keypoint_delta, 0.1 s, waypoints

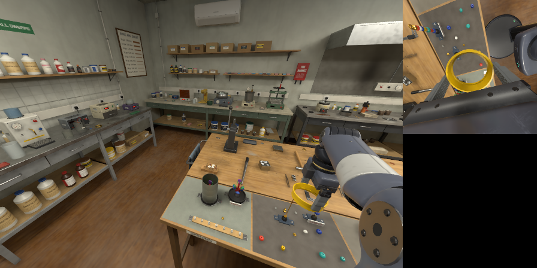R 390 410 332, 1 100 0, -32 0 -95, 102. Base. Camera 709, 0 46 89, 100 0 0

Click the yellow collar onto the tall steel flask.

R428487520494501488502500510 B500500500
